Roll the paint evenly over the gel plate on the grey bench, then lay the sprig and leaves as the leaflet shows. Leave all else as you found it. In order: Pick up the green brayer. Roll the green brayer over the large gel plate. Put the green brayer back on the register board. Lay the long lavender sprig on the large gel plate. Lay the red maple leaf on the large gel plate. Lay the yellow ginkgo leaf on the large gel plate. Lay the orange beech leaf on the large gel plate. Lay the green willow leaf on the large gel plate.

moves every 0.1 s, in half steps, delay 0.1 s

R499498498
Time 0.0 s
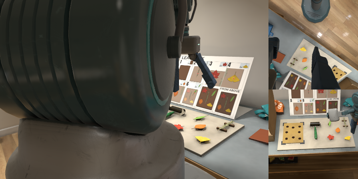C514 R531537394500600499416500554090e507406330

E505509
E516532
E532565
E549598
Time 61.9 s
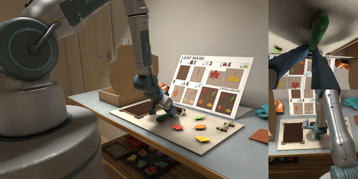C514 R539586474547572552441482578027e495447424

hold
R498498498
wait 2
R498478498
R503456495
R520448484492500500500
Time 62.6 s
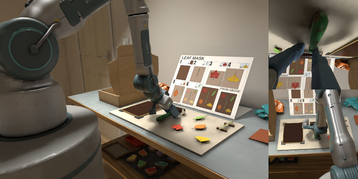C514 R539583474546572552441481578028e494443422

R537458469481502502500
R553476458473502507500
R559492453470502513500
R560498450472500518500
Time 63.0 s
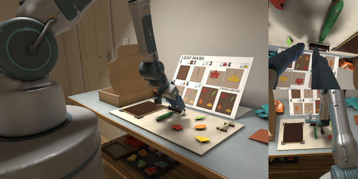C514 R548576467544580540442491581028e495436414

R559498450475500521500
R554498453480498523500
R546498460485496524500
R548498455491494525500
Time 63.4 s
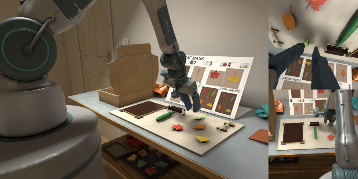C514 R561577457530592526442496581028e502437408

R553498451494494527500
R555498452498492529500
R554498456503490533500
R554496456501490529500
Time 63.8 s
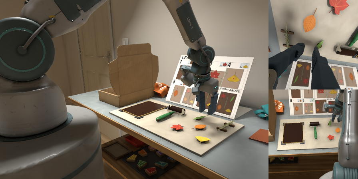C514 R573577447508597524439486578028e514444399

R556496454493492524500
R548496459487494518500
R538498465486496515500
R524496477492498509500
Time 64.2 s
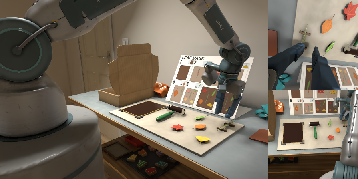C514 R584577439490598519438479576028e522456395

hold
hold
hold
R496500499
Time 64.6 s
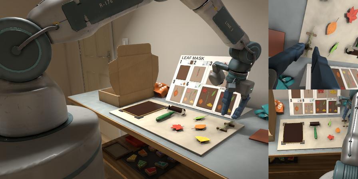C514 R587576436487598516439479576028e523458395

R491514496
R486526493
R486532493
R489532495
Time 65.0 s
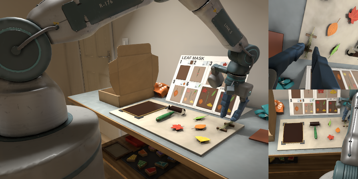C514 R585581436487598516438479576028e524459395

R492530497
R496526499
R499518497
R502510494
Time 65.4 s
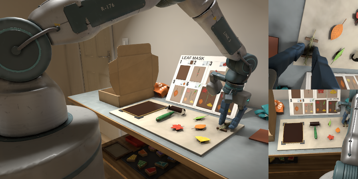C514 R584588435487598516438479576028e525463395

R502502494
hold
hold
R498498499500502500488
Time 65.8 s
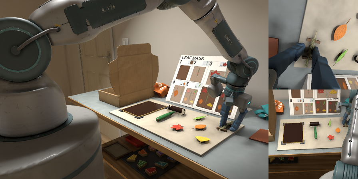C514 R585589434487598516438479576028e526463395

hold
R496498499500500500500
hold
R497494501
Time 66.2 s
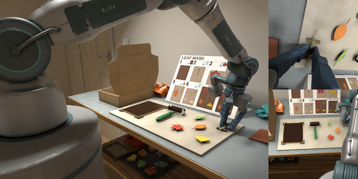C514 R585589434487598516439479576017e526463395

R498488499
R498480499
R497476498
R497478498
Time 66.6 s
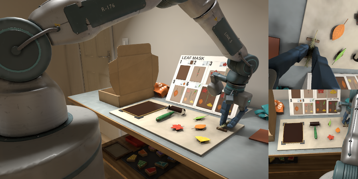C514 R585586434487598516439479576017e525461395

R498486499
R497492501
R497496501
hold
R496494499
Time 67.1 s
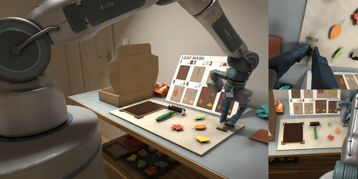C514 R585584434487598516439479576017e525460395

R491478503
R482462512
R459464533
R436474554
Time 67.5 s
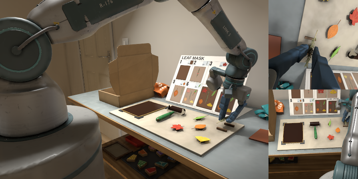C514 R582579437487598516439479576017e521455396

R423480564
R419482566
R418486566
R417486568
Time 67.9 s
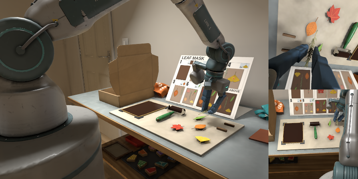C514 R566576451487598516439480577017e512447405

R417488568
R417490568
R417494568
R417496568
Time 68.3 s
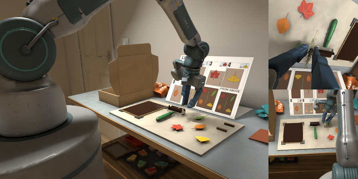C514 R549574466487598516439480577017e503443413

R417500568
R417502568
R417506568
R418508566
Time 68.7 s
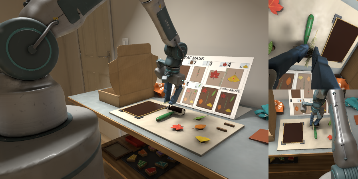C514 R531575481488598516439480577017e493442422

R418508566
R418508566502498501500
R423512562
R432518556
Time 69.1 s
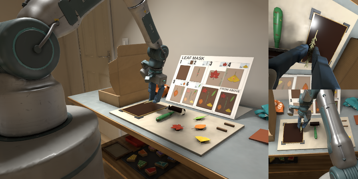C514 R513577495487598516438480576017e484445431

R458528534
R482536512
R499532502
R501524498
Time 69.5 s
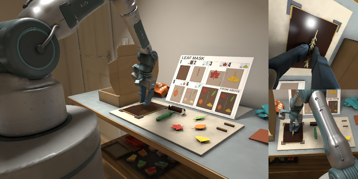C514 R506585502487598516438480576017e482451436

R499510497
R499502497
hold
hold
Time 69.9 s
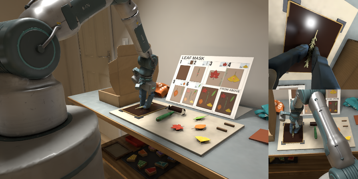C514 R506587502487598516438479576017e483452436

hold
hold
R501498496
hold
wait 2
